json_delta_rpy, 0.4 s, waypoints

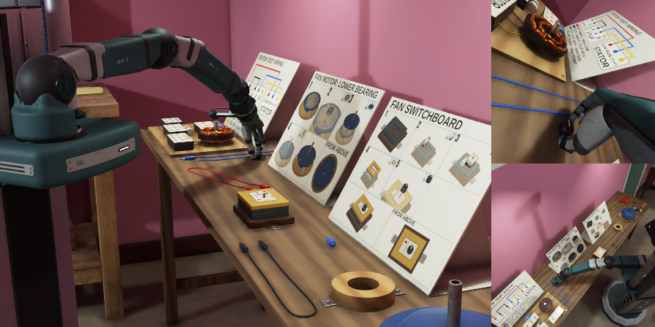R 108 778 19, 14 1 -99, -12 99 0, 19, tips 15 23 124, 15 70 125, 6 43 74. Base. Camera 1061 -999 509, -47 85 -25, 88 48 -3

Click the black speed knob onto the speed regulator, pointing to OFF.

{"arm": {"position": {"x": 0.0, "y": 0.0, "z": 0.1}, "rotation": {"roll": 0.0, "pitch": -0.1, "yaw": 0.0}, "grip": 0.10, "thumb": {"thumb_x": 0.1, "thumb_y": 6.0, "thumb_z": 0.0}, "index": {"index_x": 0.1, "index_y": -7.5, "index_z": 0.0}, "middle": {"middle_x": 0.0, "middle_y": -0.1, "middle_z": 0.6}}, "base": {"forward": -0.1, "left": 0.0, "turn_left": 0.0}}
